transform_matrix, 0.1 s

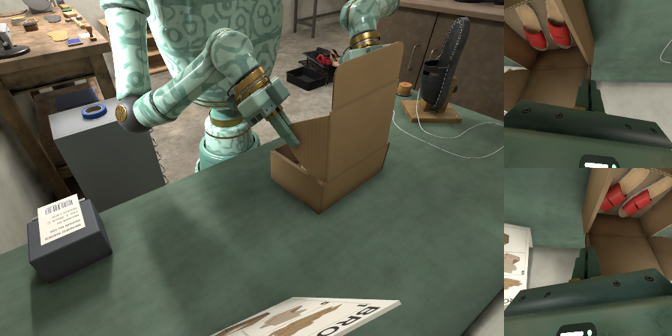R 500 -107 174, 60 29 -75, -47 88 -5, 2. L 484 168 174, 62 -23 -75, 39 92 4, 2. Base. Camera 872 -437 502, -66 41 -63, 55 83 -5
right matrix: -0.643 -0.474 0.601 0.500 -0.381 0.879 0.286 -0.107 -0.664 -0.045 -0.746 0.174; gripper: 0.002
left matrix: -0.680 0.391 0.621 0.484 0.317 0.920 -0.233 0.168 -0.662 0.038 -0.749 0.174; gripper: 0.002
base: 0.000 0.000 0.000

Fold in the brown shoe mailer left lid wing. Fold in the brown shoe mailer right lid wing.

right matrix: -0.692 -0.200 0.693 0.488 -0.163 0.979 0.119 -0.086 -0.703 -0.031 -0.711 0.167; gripper: 0.000
left matrix: -0.705 0.108 0.701 0.475 0.086 0.994 -0.067 0.144 -0.704 0.012 -0.710 0.170; gripper: 0.000
